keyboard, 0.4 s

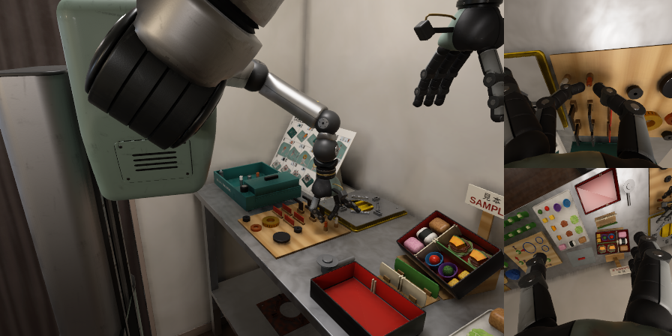R 348 98 558, 0 100 0, -20 0 98, 126, tips 0 -75 145, 23 74 147, 0 74 147, -23 74 147. L 230 525 949, 7 100 2, -95 7 -31, 11, tips 0 17 143, 23 -103 129, 0 -12 144, -23 -98 133. Base. Camera 1432, -1 34 94, 100 3 0

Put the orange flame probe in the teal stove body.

L> f14 z7 index 0 1 -1 middle 0 -1 1 ring 0 1 1
